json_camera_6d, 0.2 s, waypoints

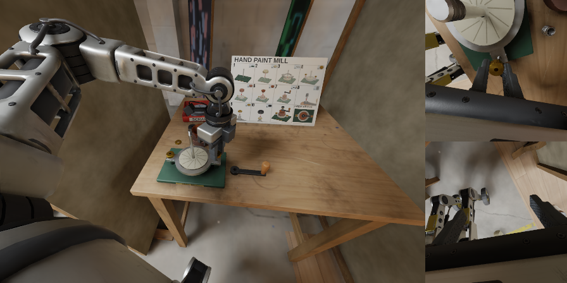R 441 213 145, 0 74 67, 91 28 -31, 110. L 14 37 439, 0 74 67, 63 -52 58, 23. Base. Head 25 42. Camera 411, 0 -74 -67
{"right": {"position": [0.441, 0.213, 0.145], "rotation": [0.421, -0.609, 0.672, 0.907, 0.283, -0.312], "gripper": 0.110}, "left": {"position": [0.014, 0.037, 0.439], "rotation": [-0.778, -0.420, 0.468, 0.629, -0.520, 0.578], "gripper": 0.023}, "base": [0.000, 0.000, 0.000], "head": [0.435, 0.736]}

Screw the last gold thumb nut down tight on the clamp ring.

{"right": {"position": [0.441, 0.213, 0.146], "rotation": [0.421, -0.609, 0.672, 0.907, 0.283, -0.312], "gripper": 0.110}, "left": {"position": [0.014, 0.036, 0.446], "rotation": [-0.903, -0.289, 0.319, 0.430, -0.602, 0.673], "gripper": 0.011}, "base": [0.000, 0.000, 0.000], "head": [0.422, 0.731]}
